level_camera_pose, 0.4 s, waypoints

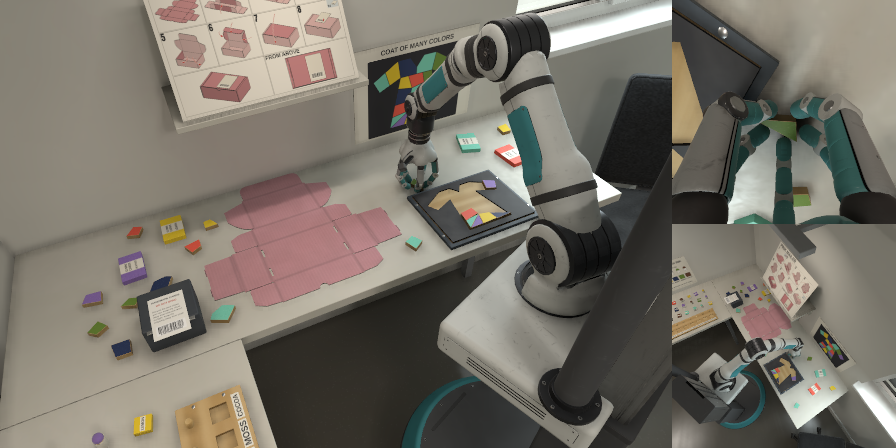R 184 873 1098, 0 100 0, -7 0 100, 34, tips 0 -25 147, 23 -8 146, 15 20 146, -15 20 146, -23 -7 147. Base. Camera 1688, -4 68 73, 100 6 0
R546718524500600500493500600034t500500500i500500500m500500500r500500500l500500500 B500500500

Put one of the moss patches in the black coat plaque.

R546718525500600500493500600020t500509500i493502500m496494500r504494500l507502500
